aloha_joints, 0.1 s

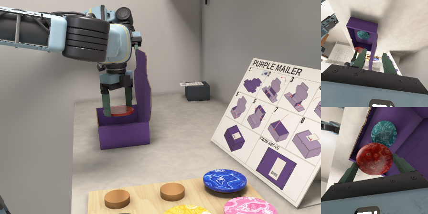R joints 89 18 -92 89 -100 84 -55, 454 -42 117, -1 0 -100, 80 60 -1, 98. L joints 91 37 -73 59 115 -86 -77, 575 225 243, -8 -61 -79, 99 -13 0, 45. Torso joints 505. Base. Camera 242 -1061 397, 32 91 -26, 94 -34 -4
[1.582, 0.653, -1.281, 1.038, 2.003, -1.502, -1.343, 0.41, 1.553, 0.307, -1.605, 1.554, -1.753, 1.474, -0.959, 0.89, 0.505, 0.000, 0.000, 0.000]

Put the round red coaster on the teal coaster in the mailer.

[1.582, 0.653, -1.280, 1.039, 2.003, -1.502, -1.343, 0.41, 1.546, 0.159, -1.603, 1.410, -1.759, 1.466, -0.963, 0.83, 0.505, 0.000, 0.000, 0.000]
